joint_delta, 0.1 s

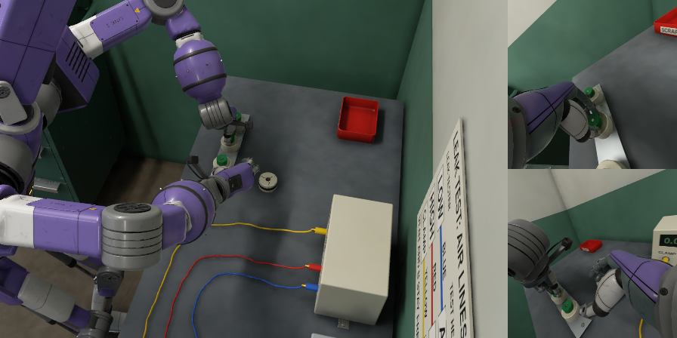R joints 130 15 -133 103 153 17 15, 482 144 934, -25 73 -64, 95 32 0, 57, tips 15 10 124, 24 82 125, 6 83 125, -10 40 66. L joints -44 138 37 109 -106 82 -23, 456 322 857, 0 1 -100, -1 -100 -1, 20, tips 12 -29 124, 24 -64 125, 6 -64 125, -10 -43 56. Torso joints 422. Base. Camera 590 -684 1937, -4 64 -77, 100 7 0

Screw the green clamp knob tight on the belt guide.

R493500501495497498500501t500499500i500500500m500500500r500500500 L542448437592314416364485t507467486i497518494m500515493r500500500 T502 B500500500
